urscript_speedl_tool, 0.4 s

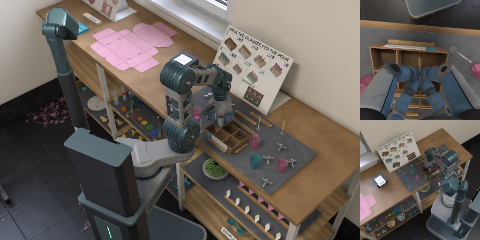R 128 1283 1272, 1 100 0, 0 0 100, 3, tips 0 -12 155, 11 0 156, 0 11 156, -12 0 156. Base. Camera 1385, -3 70 71, 100 4 0

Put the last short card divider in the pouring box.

speedl(in_tool([0.013, -0.010, 0.004, 0.00, 0.00, 0.15]), a=5)
rq_move(255)
set_thumb([0.000, 0.000, 0.000])
set_index([0.000, 0.000, 0.000])
set_middle([0.000, 0.000, 0.000])
set_ring([0.000, 0.000, 0.000])
set_base([0.000, 0.000, 0.000])
